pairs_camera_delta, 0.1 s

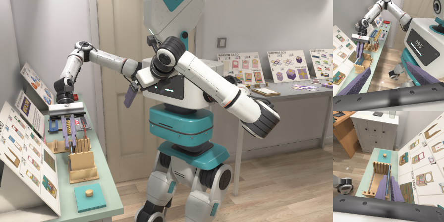R -361 126 1107, 24 89 -40, -94 10 -33, 14. L -72 -51 984, -32 40 86, 79 -38 48, 128. Base. Camera 579, 1 -95 -31

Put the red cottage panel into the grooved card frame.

R: position x=-1 y=-8 z=+1 rotation rx=+0.0 ry=+0.0 rz=+0.1 grip=+6 | base forward=+0 left=+0 turn_left=+0.0
